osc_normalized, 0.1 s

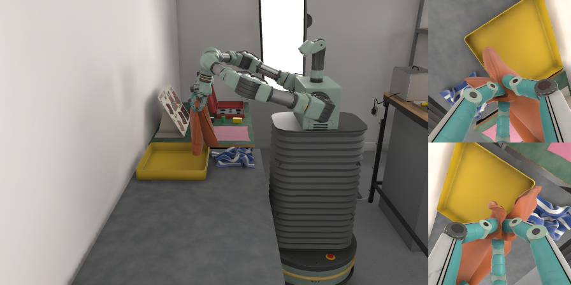R 612 -102 1037, 26 0 -97, -97 0 -26, 4, tips 0 -10 144, 5 5 145, -12 4 143. L 610 97 1035, 26 1 -97, 97 0 26, 14, tips 0 13 144, -7 -1 143, -24 -6 144. Base. Camera 451 1816 1542, 4 -93 -37, -100 -4 -2

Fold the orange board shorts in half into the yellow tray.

[0.000, 0.012, -0.005, 0.000, 0.000, 0.000, 0.86, 0.000, 0.000, 0.000, 0.000, 0.000, 0.000, 0.000, 0.000, 0.000, -0.002, -0.008, -0.004, 0.000, 0.000, 0.000, 0.87, 0.000, 0.000, 0.000, 0.000, 0.000, 0.000, 0.000, 0.000, 0.000, 0.000, 0.000, 0.000]
